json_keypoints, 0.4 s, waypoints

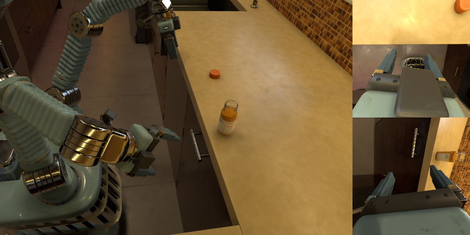R 414 -367 937, 66 34 -67, 59 32 74, 94. L 522 111 951, 30 -7 -95, -18 -98 2, 76. Camera 345 -772 1441, 17 71 -68, 98 -17 7
{"right": {"points": [335.5, -408.1, 1018.1, 380.7, -385.4, 895.2, 448.1, -349.1, 979.7]}, "left": {"points": [485.9, 119.5, 1064.8, 513.2, 63.6, 951.5, 530.4, 158.0, 949.7]}}

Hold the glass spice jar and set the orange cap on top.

{"right": {"points": [370.7, -387.6, 1011.3, 434.9, -320.2, 916.5, 499.6, -356.5, 1003.1]}, "left": {"points": [508.1, 78.0, 1068.1, 546.0, 16.2, 961.0, 570.7, 108.9, 959.3]}}
